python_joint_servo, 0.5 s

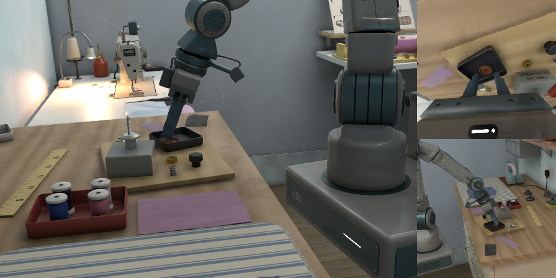R joints 125 11 109 139 -25 24 20, 410 -134 45, 36 -11 -92, 29 96 0, 36. Torso joints 443. Camera 609 788 310, -28 -91 -30, -95 30 -5
arm.servo_j([2.183, 0.194, 1.895, 2.418, -0.440, 0.425, 0.343])
arm.gripper.move(0.036)
torso.move(0.443)

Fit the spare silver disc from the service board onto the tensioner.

arm.servo_j([1.928, 0.436, 1.680, 2.259, -0.521, 0.604, -0.009])
arm.gripper.move(0.039)
